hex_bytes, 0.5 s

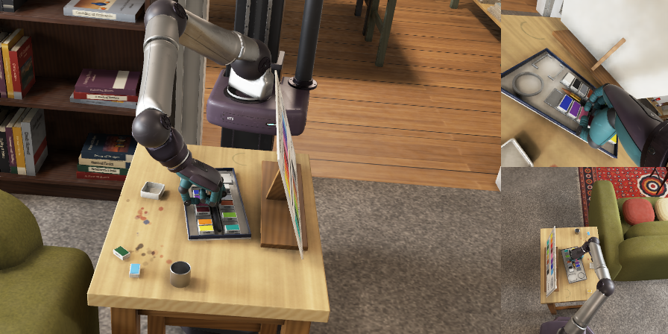R -37 809 1142, 1 100 -1, 98 0 18, 3, tips 17 33 104, 19 59 105, 7 44 72, -10 40 64, -21 39 58. Base. Camera 818, 4 52 85, 100 -9 0

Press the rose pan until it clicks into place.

8078057EF800800800FFF7F980C8097FC80F8068018017BF8017FF7CF7FD8017D8800800800
